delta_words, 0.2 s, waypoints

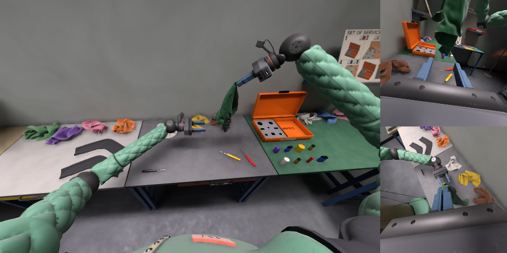R 225 263 550, -69 71 17, 24 0 97, 2. L 83 560 572, 100 0 -1, -1 0 -100, 51. Base. Head -5 44. Camera 1581, 0 70 71, 100 0 0

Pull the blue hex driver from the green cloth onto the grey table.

R right 0 open 2 L right 0 B500500500
